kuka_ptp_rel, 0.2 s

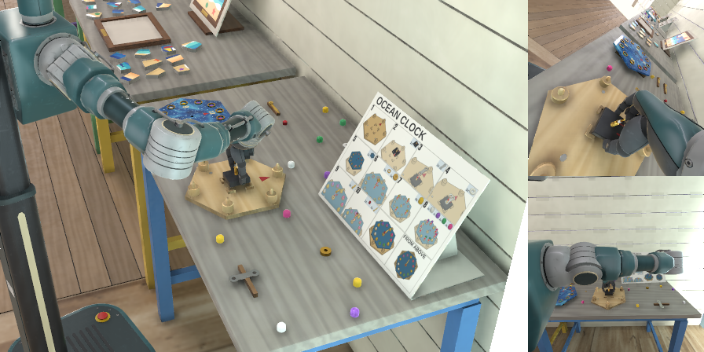R joints 31 83 -50 111 108 -54 -62, 397 -288 45, 0 -5 -100, 25 97 -4, 35, tips 15 11 125, 15 77 125, 6 45 62, -10 43 56, -22 42 51. Torso joints 733. Base. Camera -460 -1565 1049, 50 67 -55, 81 -59 0

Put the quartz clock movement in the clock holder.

PTP_REL {A1 -0.06, A2 -0.79, A3 -0.26, A4 -0.21, A5 -1.39, A6 -0.28, A7 0.88}
GRIP(19.6)
